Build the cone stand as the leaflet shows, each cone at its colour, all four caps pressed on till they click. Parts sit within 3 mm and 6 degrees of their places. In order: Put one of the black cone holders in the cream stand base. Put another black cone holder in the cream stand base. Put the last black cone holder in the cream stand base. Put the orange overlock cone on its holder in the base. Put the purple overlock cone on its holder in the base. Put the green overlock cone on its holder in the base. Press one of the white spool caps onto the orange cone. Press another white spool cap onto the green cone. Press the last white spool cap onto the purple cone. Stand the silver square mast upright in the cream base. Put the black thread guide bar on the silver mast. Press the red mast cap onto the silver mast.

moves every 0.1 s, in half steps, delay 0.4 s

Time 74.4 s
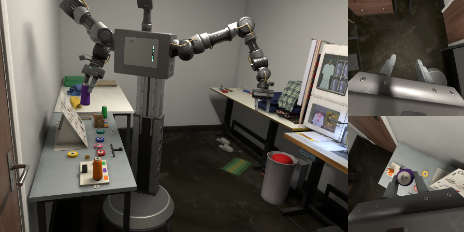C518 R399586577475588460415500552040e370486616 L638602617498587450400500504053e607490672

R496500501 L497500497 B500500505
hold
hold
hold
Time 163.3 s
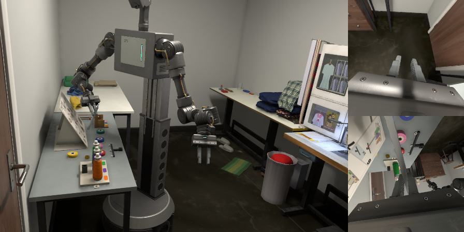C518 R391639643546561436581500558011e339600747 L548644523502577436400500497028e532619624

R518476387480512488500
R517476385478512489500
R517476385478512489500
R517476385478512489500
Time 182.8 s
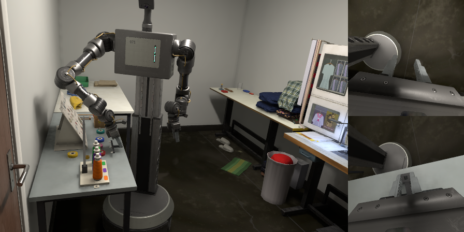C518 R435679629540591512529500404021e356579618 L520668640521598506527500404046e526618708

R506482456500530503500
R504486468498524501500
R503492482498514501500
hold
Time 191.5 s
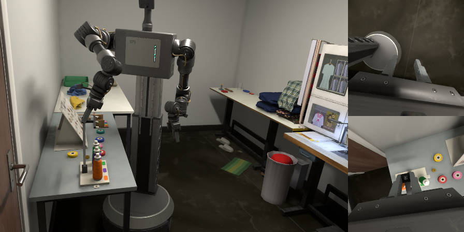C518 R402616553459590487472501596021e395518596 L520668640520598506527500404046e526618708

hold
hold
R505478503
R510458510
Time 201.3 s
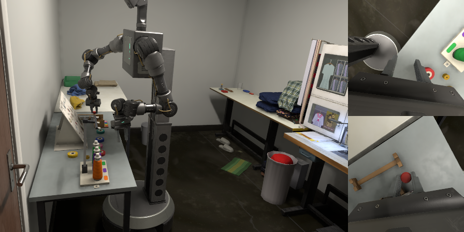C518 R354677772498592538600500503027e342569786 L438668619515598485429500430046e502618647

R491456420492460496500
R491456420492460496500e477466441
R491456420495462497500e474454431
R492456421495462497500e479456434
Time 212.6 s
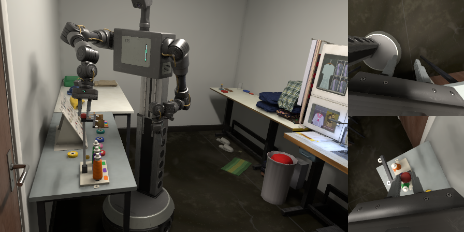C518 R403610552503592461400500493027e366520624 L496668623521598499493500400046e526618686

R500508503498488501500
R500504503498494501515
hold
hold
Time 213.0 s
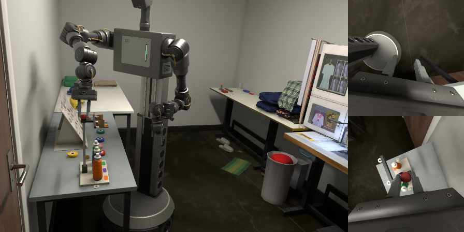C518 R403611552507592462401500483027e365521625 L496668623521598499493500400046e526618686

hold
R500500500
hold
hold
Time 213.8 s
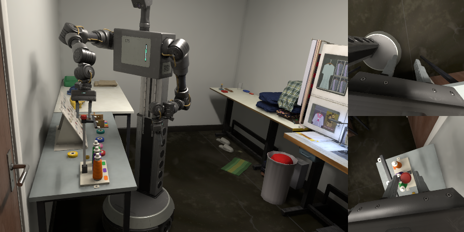C518 R403612552509592462403500477042e364521625 L496668623521598499493500400046e526618686

R496458571502500499514
R495464588e450456531
R495470595500500500528e453454534
R497468593
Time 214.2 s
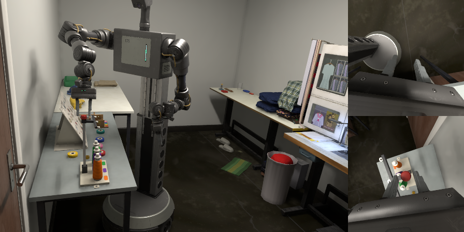C518 R402609553509592462403500477042e362518626 L496668623521598499493500400046e526618686

R498466585
R497468572
R498474561
R499480545
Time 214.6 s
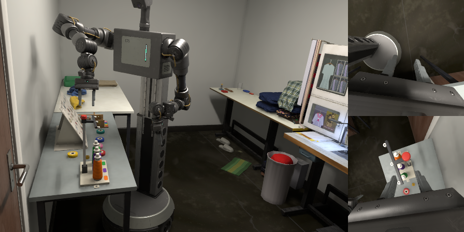C518 R402600570509592461403500477057e353509632 L496668623521598499493500400046e526618686

R500486531
R500492516
hold
hold
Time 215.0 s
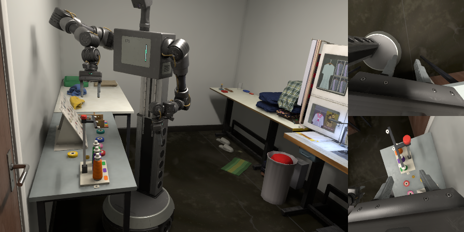C518 R401594586509592461403500477070e347502638 L496668623521598499493500400046e526618686

hold
hold
hold
hold
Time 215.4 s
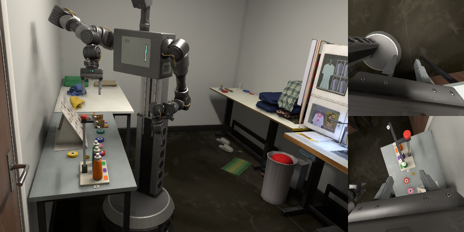C518 R401592590509592461403500477070e345500640 L496668623521598499493500400046e526618686

R502500499
hold
hold
hold
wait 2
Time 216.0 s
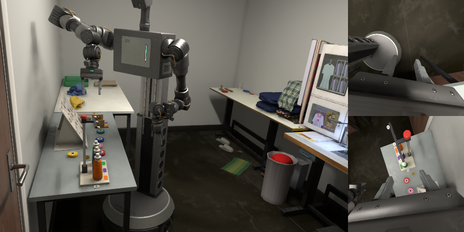C518 R401592590509592462403500477070e346500639 L496668623521598499493500400046e526618686

hold
hold
hold
hold
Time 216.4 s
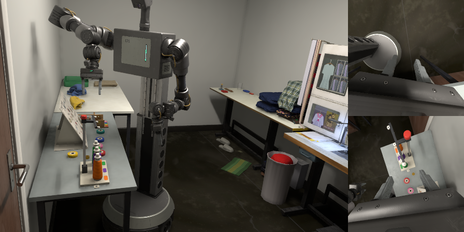C518 R401592590509592462403500477070e346500639 L496668623521598499493500400046e526618686

hold
hold
hold
hold
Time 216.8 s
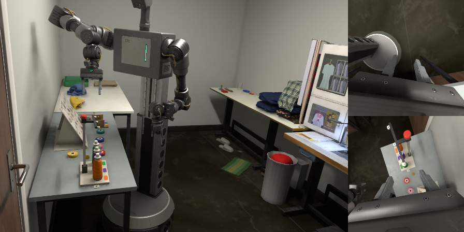C518 R401592590509592462403500477070e346500639 L496668623521598499493500400046e526618686

done
